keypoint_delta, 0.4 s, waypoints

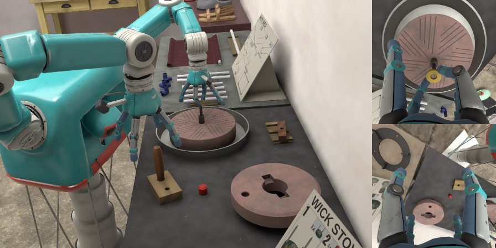R -126 474 826, 0 100 0, 30 0 95, 126, tips 0 -73 123, 72 0 123, 0 72 123, -72 0 123. L 1 641 1359, 1 100 -1, -38 0 -93, 24, tips 0 17 123, 83 0 119, 0 -20 122, -76 0 122. Base. Camera 785, -4 47 88, 100 8 0

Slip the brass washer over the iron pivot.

R500500500 L501508502501500512490501485t500490495i502500499m500516493r500500500 B500500500
